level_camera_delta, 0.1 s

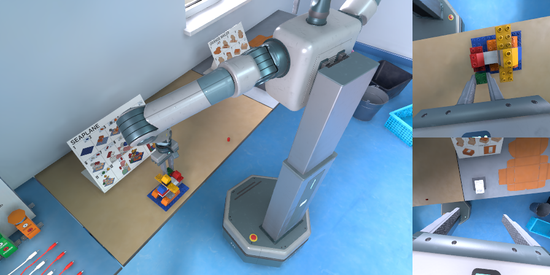R 509 618 1472, 0 100 0, 81 0 59, 128. L -181 1109 791, 1 100 -1, -64 0 -77, 30. Base. Camera 1168, 0 74 67, 100 0 0

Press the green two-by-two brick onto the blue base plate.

R500500500 L501523500500500500490 B500500500
